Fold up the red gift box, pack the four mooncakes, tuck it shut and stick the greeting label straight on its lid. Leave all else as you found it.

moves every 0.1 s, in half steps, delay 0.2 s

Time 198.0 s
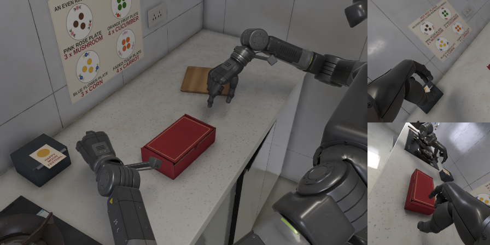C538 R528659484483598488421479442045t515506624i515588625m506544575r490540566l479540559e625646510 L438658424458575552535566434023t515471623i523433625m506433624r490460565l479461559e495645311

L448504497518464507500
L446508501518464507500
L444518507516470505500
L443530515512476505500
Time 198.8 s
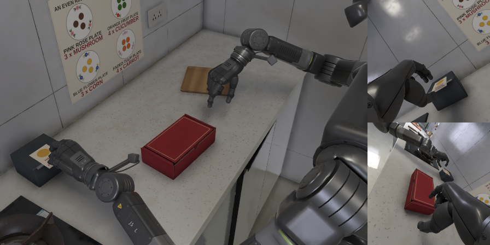C538 R528659484483598488421479442045t515506624i515588625m506544575r490540566l479540559e625646510 L415666427436562546550579464030t515476624i523431625m506430625r490460566l479461560e507671335

L502498500500498500500
L504496498
hold
L496498502
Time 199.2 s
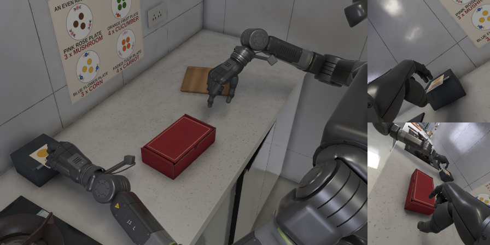C538 R528659484483598488421479442045t515506624i515588625m506544575r490540566l479540559e625645510 L413669429436562545551579464030t515476624i523431625m506430625r490460566l479461560e507673340

L483498509
L475498515500502500500
L475498515
L481498513
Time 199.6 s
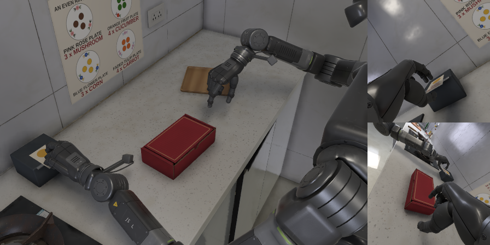C538 R528659484483598488421479442045t515506624i515588625m506544575r490540566l479540559e625646510 L410669431436562546550578464030t515476624i523431625m506430625r490460566l479461560e505671343

L487496509
L492496506
hold
hold
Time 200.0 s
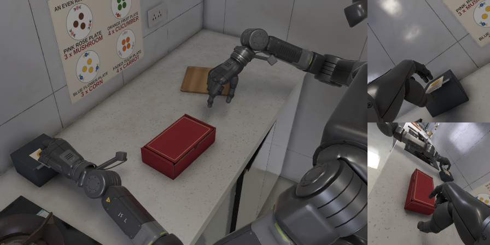C538 R528659484483598488421479442045t515506624i515588625m506544575r490540566l479540559e625645510 L407669433436562546550579464030t515476624i523431625m506430625r490460566l479461560e503669346

hold
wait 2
L500498498
hold
hold
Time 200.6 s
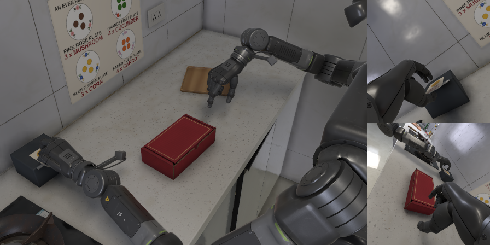C538 R528659484483598488421479442045t515506624i515588625m506544575r490540566l479540559e625646510 L407669433436562546550579464030t515476624i523431625m506430625r490460566l479461560e503669346

L500498498t500499500m500502500
L500500498t500495500i500503500m500505500
Lm500505500
L502502500i500503501m500505500
Lt500496500i500503500m500505499
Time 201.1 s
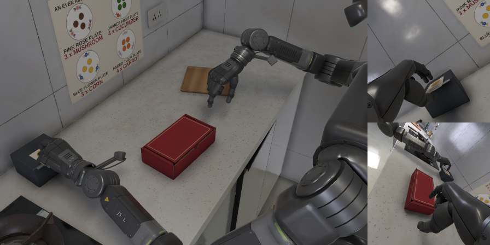C538 R528659484483598488421479442045t515506624i515588625m506544575r490540566l479540559e625646510 L406669433436562546550579464025t515473624i523432625m506434625r490460566l479461560e503669346

L502502498i500504500m500505500
Lt500497500i500505500m500505500
L502502498t500496500i500504500m500504500
Li500505500m500505500
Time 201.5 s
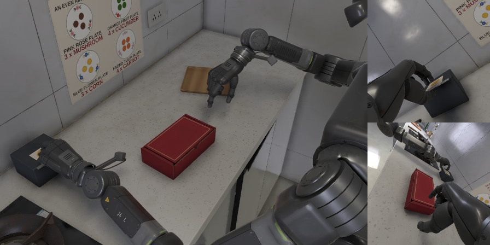C538 R528659484483598488421479442045t515506624i515588625m506544575r490540566l479540559e625645510 L407670433436562546550579464017t515469624i523436625m506439625r490460566l479461560e503669346

Lt500496500i500505500m500505500
Lt500496500i500505500m500505500
Lt500496500i500505500m500505500
Lt500498500i500505500m500503500
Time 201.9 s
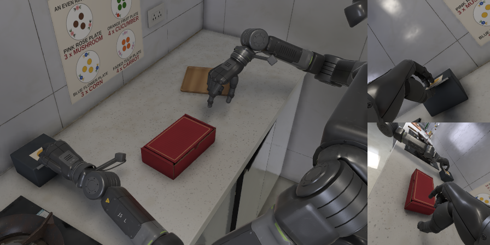C538 R528659484483598488421479442045t515506624i515588625m506544575r490540566l479540559e625646510 L407671433436562546550578464007t515465624i523442625m506445625r490460566l479461560e503669346

Lt500499500i500504500m500501500
Lt501495498i500501499m500502498r500500499l500500499
L500492500t501492497i499501498m500504497r500500497l500500498
L500482500l501500497
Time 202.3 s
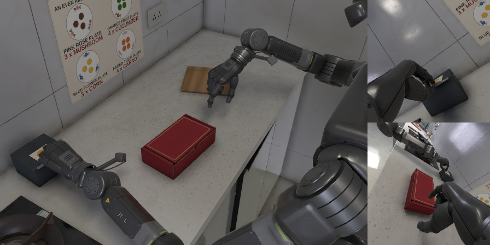C538 R528659484483598488421479442045t515506624i515588625m506544575r490540566l479540559e625646510 L407670433436562546550579464001t515464625i523448626m506448626r490460566l479461560e503669346

L504466498i500502499m499505498r500500497
L506452494t501493498r500500497l501499498
L510442493t500493499i500503500r500500497l500500498
L514430493t500492498i499504499r500500497l500500498
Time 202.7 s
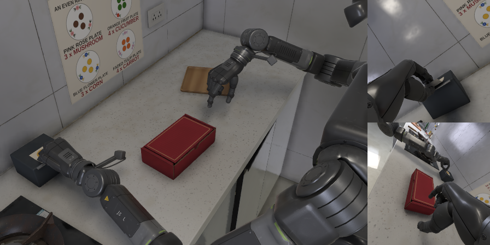C538 R528659484483598488421479442045t515506624i515588625m506544575r490540566l479540559e625646510 L407666433436562546550579464000t515461623i523448624m506450625r490460563l479461557e502667344

L534430498t501491497m500504498r500500497l500500498
L560444508500502500500t501490497i499505498m500505498l500499498e499498482
L583464521e514516493
L594484530r499499498l500499498e528530508
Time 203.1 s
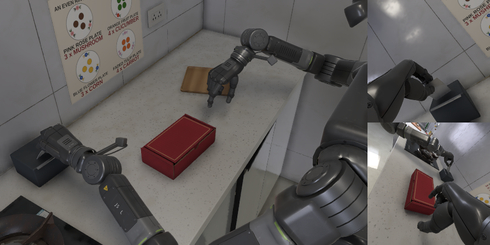C538 R528659484483598488421479442045t515506624i515588625m506544575r490540566l479540559e625645510 L412653433436562546550579464000t515460624i523448625m506450625r490460559l479460554e499665340

L602494536
L604500536500502500500
L604500536r500499499l500499499
L602500534
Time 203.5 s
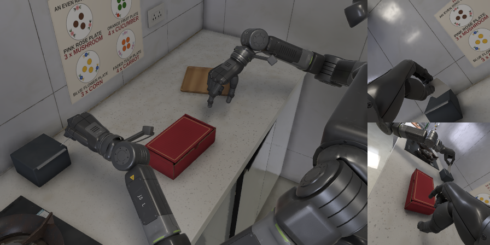C538 R528659484483598488421479442045t515506624i515588625m506544575r490540566l479540559e625646510 L432650439437562546550579464000t515460624i524448625m507450625r490459557l478459552e507672343

L602500534500502500500
L602500536r500498499e544528531
L602500534e544526533
L602500534500502500500e544524535
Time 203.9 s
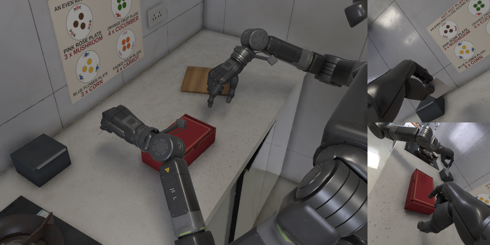C538 R528659485483598488421479442045t515506624i515588625m506544575r490540566l479540559e625646510 L453651447437562547549579463000t515460624i524448625m507450625r490458556l478458551e516679349

L602500534e524512527
L602498534e499496520
L602498534e481486521
L600502534500502500500e480484529
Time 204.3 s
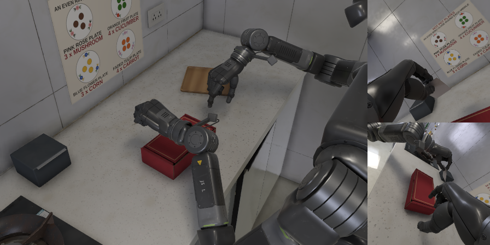C538 R529659485483598488421479442045t515506624i515588625m506544575r490540566l479540559e625646510 L474651454437562548549579462000t515460624i524448625m507450625r490457556l478458551e522682355

L583512527e498496526
L555526517
L530530508
L510516501i498506498
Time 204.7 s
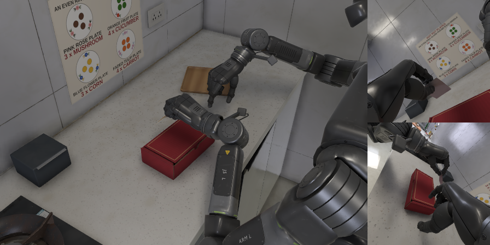C538 R529659485483598488421479442045t515506624i515588625m506544575r490540566l479540559e625646510 L493653461438561548548579462000t515460624i524448625m507450625r490457556l478458551e521681360

hold
hold
hold
hold
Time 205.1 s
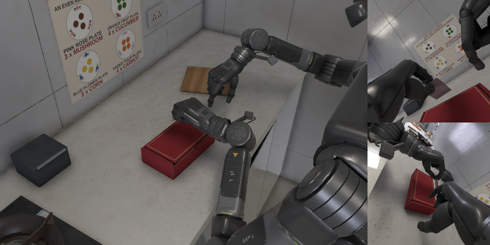C538 R529659484483598488421479442045t515506624i515588625m506544575r490540566l479540559e625646510 L495656462438562548549579462000t515461624i523449625m507450625r490457556l478458551e523682359

hold
hold
L498498498
hold
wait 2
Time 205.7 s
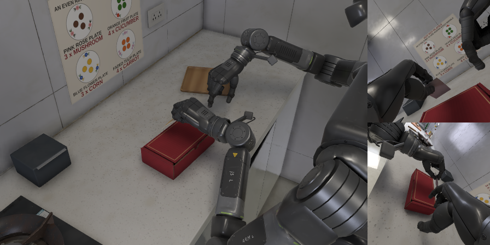C538 R529659485483598488421479442045t515506624i515588625m506544575r490540566l479540559e625646510 L495656462438562548549579462000t515461624i523449625m507450625r490457556l478458551e523682359

L504512492498504502500
L509524490498508502500
L509528490498508502500
L506522492
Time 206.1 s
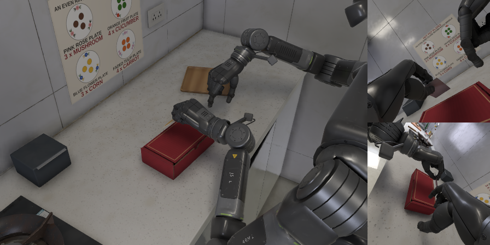C538 R529659485483598488421479442045t515506624i515588625m506544575r490540566l479540559e625646510 L496658461438562549547579460000t515461624i523449625m507450625r490457556l478458551e523682358

L506520492
L508520492
L511520489
L513520487e505504484
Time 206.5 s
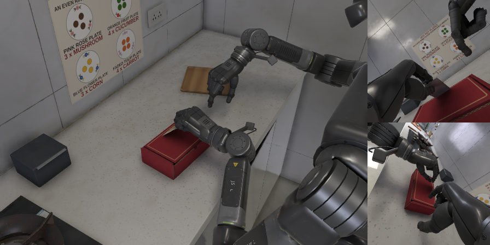C538 R529659485483598488421479442045t515506624i515588625m506544575r490540566l479540559e625646510 L497663460439562550546579459000t515461624i523449625m507450625r490457556l478458551e524684353

L513520487
L509522490
L508522492
L506518494
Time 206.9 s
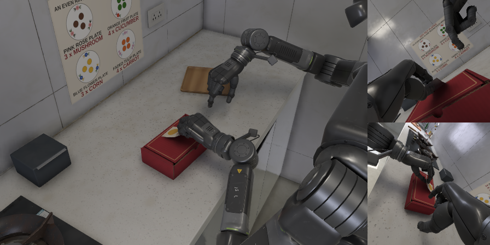C538 R529659485483598488421479442045t515506624i515588625m506544575r490540566l479540559e625646510 L500668458439562550546579459000t515461624i523449625m507450625r490457556l478458551e526685350

L502510496
hold
Lt501491497i499506497m499504498
hold
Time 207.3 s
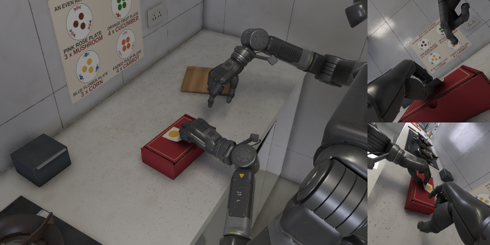C538 R529659485483598488421479442045t515506624i515588625m506544575r490540566l479540559e625646510 L501671457439562550546579459000t515461624i523449625m507450625r490457556l478458551e527685349

hold
L496494500493496490500t500495498i499503499m500502499
L494492502485494477500t500501500i499500500m501500500
L494490504480494471500i500499500m500499500
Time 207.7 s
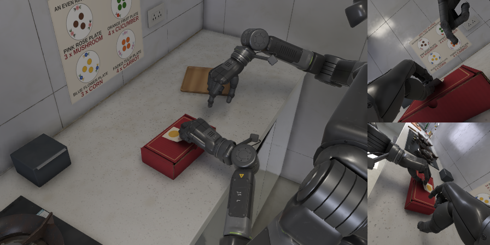C538 R529659485483598488421479442045t515506624i515588625m506544575r490540566l479540559e625646510 L501671457439562549546578458000t515461624i523449624m506450625r490457556l478458551e527685348

L494494502480496471500t500501500i500498500m500498500e491490548
L492494504480498471500t500502500i500497500m500497500
L492496504478498471500t500503500i500497500m500497500
L492496504478500473500t500507500i501494501m500492500r500502503l501502502e475474547
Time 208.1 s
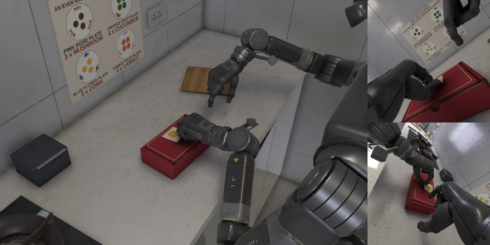C538 R529659485483598488421479442045t515506624i515588625m506544575r490540566l479540559e625646510 L500670458454581536564558450000t515463624i523447624m506448625r490457556l478458551e526684359

L494498504478500473500r500501503l501502503e461466542
L492498504478500473500t500506500i501496501r500502506l501502506
L494500502478500471500i500498500
L494502502478500471500l500501503e487476543
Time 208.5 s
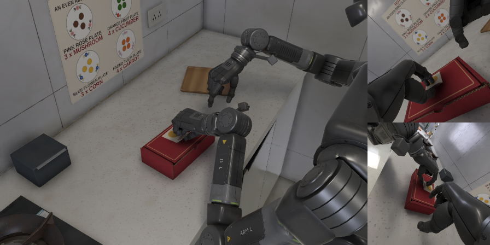C538 R529659485483598488421479442045t515506624i515588625m506544575r490540566l479540559e625645510 L499671459470592523573538443012t515468624i523442625m506441625r490458559l479460553e521679366

L494502502478500473500i500499500r500500502l500500502e476468539
L496506502478500473500r500500502l500500502e468464532
L496510502480500473500r500500502e466462526
L494512502480500473500r500500502e469462524
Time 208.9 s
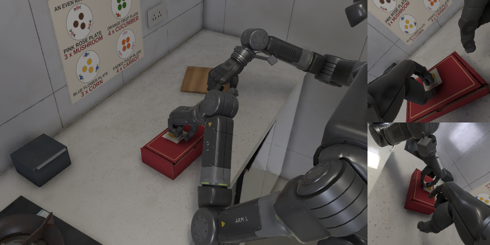C538 R529659485483598488421479442045t515506624i515588625m506544575r490540566l479540559e625646510 L498672459489599508578513438014t515469624i523440625m506440625r490459563l479461558e518674375

L494510500479500475500t500501501e473464520
L498510498485500481500t500497500i500501500m500502500r500501501e483476513
Lt501490497i500503499m500504498r500500498l500499498
Lt501486496i499505499m500505498r500500497l501500497
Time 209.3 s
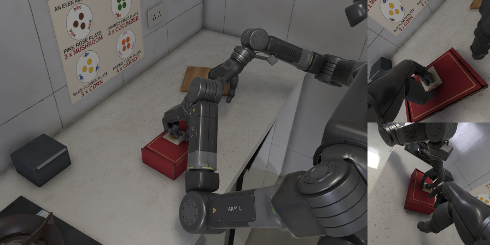C538 R529659485483598488421479442045t515506624i515588625m506544575r490540566l479540559e625645510 L498673460509599493578489438014t515470625i523441625m506441625r490459565l479461559e510664381

Lt501491497l501499497
Lt501496499i500500501r500500497l501499498
Lt501501500i501497501m500498501r500500498
L504506494500500502500t500510502i501488502m500489502r500500501l500500501e494500492
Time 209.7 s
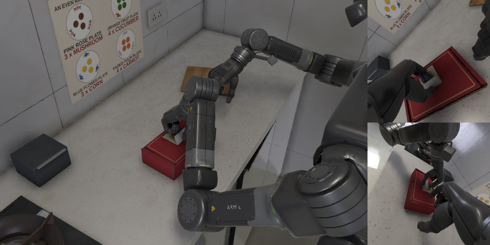C538 R529659485483598488421479442045t515506624i515588625m506544575r490540566l479540559e625646510 L498673460510599492578488438000t515461622i522447623m506445623r490459563l479460556e510664381

L506506492t500520502i502478502m500481502r500500503l500501503e489498489
L506506492t500523502i501481502m500484501r500499503l500501504e487498487
L504506492t500520501i501480503m500481502r500500502e489498489
L504504492502498502500t499518500i501474503m500479503r500500502e489496489
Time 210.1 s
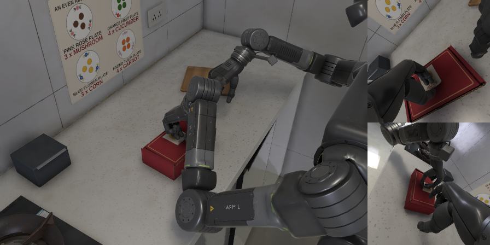C538 R529659485483598488421479442045t515506624i515588625m506544575r490540566l479540559e625646510 L499674459509599493578488438019t516473624i523441622m506437622r490459564l479461558e508664380

L504506492t500507500i501473502m500480503e489496487
L502510494t500499500i501476501m500485502r500501501e491496489
L500510494i501481500m501489502e491496489
L500512496i501485500e491496489
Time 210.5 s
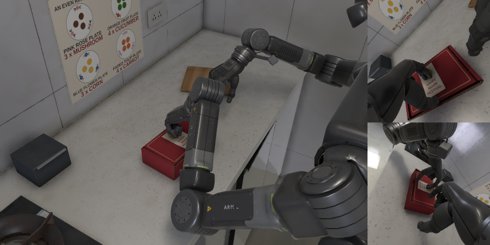C538 R529658484483598488421479442045t515506624i515588625m506544575r490540566l479540559e625646510 L500672458508600494578490439052t515487624i523422624m506419624r490459566l479461560e506662378

L500512496500500500500t500499500i501488500m501494502e489496489
Re502494504 L502512494t500499500i501492501m500496502e489496489
L502512494i501495501m500497502e491494489
L502512494498500500500i501499501m500499502e490494491
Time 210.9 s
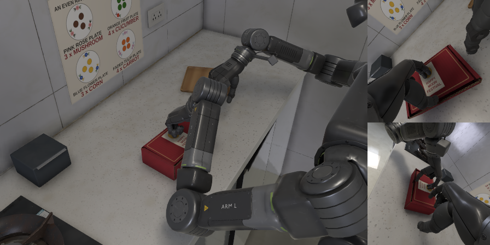C538 R529659484483598488421479442045t515506624i515588625m506544575r490540566l479540559e625646510 L501672457507600495578492439056t515485624i524413625m506416625r490460566l479461560e504661377

L502514494i501501501m500501502e494496492
Li501503501m500503502
Li501505500m500504501
Li500506500m500505501
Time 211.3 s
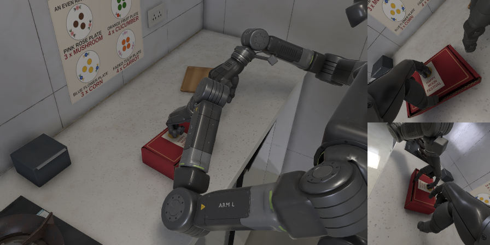C538 R529659485483598488421479442045t515506624i515588625m506544575r490540566l479540559e625645510 L501672457505600496579493438056t515485624i524413626m507415626r490460566l479461560e501658375

Li500507500m500505500
Li500507500
Li499507499m500504500
Li499507499
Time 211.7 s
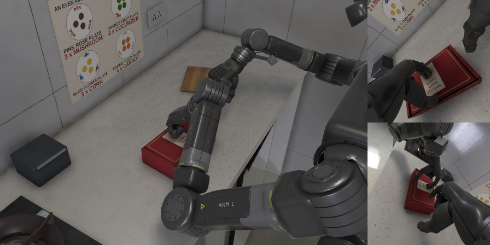C538 R529659485483598488421479442045t515506624i515588625m506544575r490540566l479540559e625645510 L501672457505600496579493439052t515485624i525416626m507419626r490460566l479461560e501658375

L504504494i499507499m499503500
L502486496i500504500e484480503
L490478505500500500500i500499500e470460502
L469482522506500504500m500500499e466452500
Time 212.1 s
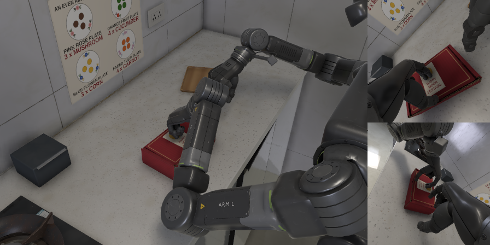C538 R528659485483598488421479442045t515506624i515588625m506544575r490540566l479540559e625645511 L501672457506600494578492439046t515485624i524424625m506423626r490460566l479461560e500657375

L466496526508500506500m500499499e480470499
L479510515i500499500
L494518502m500499500
L500522496
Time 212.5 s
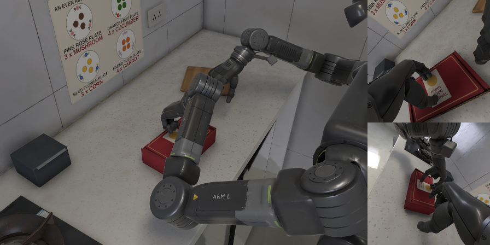C538 R528659485483598488421479442045t515506624i515588625m506544575r490540566l479540559e625645511 L496670461503600497579496438047t515485624i524422625m506423625r490460566l479461560e496651375

hold
L502494498
L506484494i500499501m501499501
L517480485
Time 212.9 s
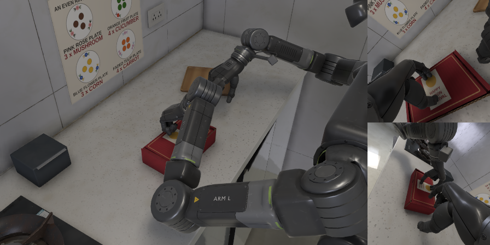C538 R529659484483598488421479442045t515506624i515588625m506544575r490540566l479540559e625645511 L496672461503600498579497438047t515485624i524422625m506422625r490460566l479461560e496652374

L523488479
L515504485
L504516494
L500522498
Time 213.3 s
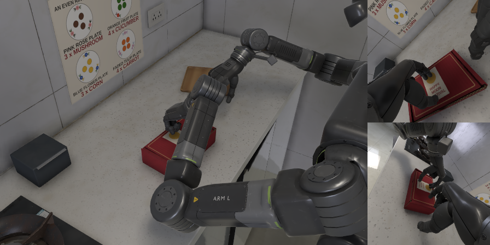C538 R528659485483598488421479442045t515506624i515588625m506544575r490540566l479540559e625645511 L499670459503600498579497438048t515485624i524421626m507421626r490460566l479461560e496652374

L500512498
L502494496
L506484492m499499500
L519480483
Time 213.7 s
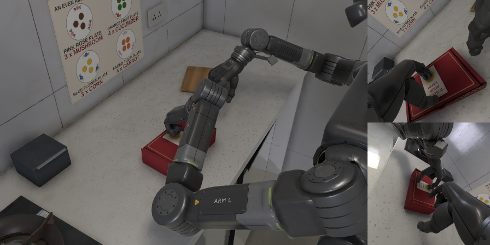C538 R529659485483598488421479442045t515506624i515588625m506544575r490540566l479540559e625645511 L499672458503600498579497438048t515485624i524422626m507422626r490460566l479461560e496653373

L532484474
L538492466
L532500472e500504492
L517508485
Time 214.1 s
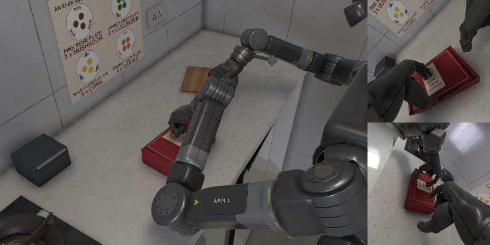C538 R529659485483598488421479442045t515506624i515588625m506544575r490540566l479540559e625645511 L504670454503600498579497438048t515485624i524421626m506421625r490460566l479461560e497654373

L504512494
L500516498
L500516498
L500514496
